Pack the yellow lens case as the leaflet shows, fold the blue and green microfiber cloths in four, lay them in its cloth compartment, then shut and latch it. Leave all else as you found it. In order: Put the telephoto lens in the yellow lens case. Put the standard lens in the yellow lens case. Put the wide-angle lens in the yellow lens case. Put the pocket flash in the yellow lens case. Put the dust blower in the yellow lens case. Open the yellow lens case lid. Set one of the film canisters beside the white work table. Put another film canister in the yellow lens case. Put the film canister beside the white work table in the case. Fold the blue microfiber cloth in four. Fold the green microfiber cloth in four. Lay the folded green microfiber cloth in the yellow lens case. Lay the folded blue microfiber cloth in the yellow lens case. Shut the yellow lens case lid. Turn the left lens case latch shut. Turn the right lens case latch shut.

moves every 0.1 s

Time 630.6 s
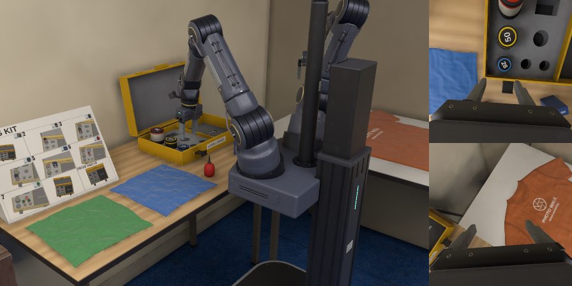C523 R612626736504589545600498495110e620544638 L479670671493600505563500578062e497557614

R466514481497482501500 L510498485
R466514481497482501500 L511499485
R467515481498482501496 L511499485
R466516480498482501500 L511499484
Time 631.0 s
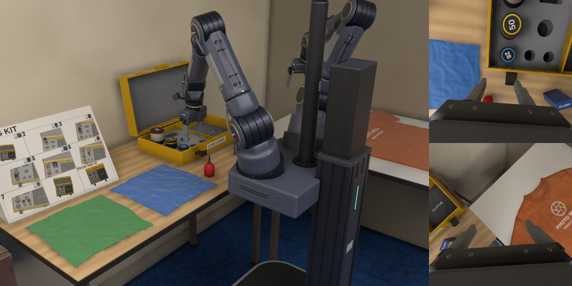C523 R598632728492591541598499522110e625546637 L483669665493600505563500578062e500554610

R465517480498482500493 L510499484500500500503
R464518480499481499500 L510499485
R465519479499481499490 L511499485
R467519479499482500500 L511499485
